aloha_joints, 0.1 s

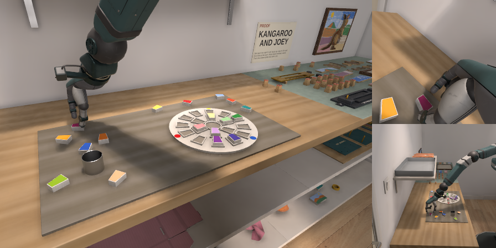R joints -24 92 45 3 16, 723 317 39, 0 18 -98, 98 19 3, 24, tips 15 20 124, 16 75 126, 6 43 74. Torso joints 859. Base. Camera 134 352 318, 74 -46 -48, -51 -86 4
[-0.413, 1.611, 0.782, 0.052, 0.282, 0.25, 0.015, 0.020, 0.124, 0.016, 0.075, 0.126, 0.006, 0.043, 0.074, 0.859, 0.000, 0.000, 0.000]

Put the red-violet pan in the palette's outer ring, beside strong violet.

[-0.430, 1.613, 0.747, 0.100, -0.105, 0.26, 0.015, 0.020, 0.124, 0.016, 0.075, 0.126, 0.006, 0.044, 0.074, 0.860, 0.000, 0.000, 0.000]
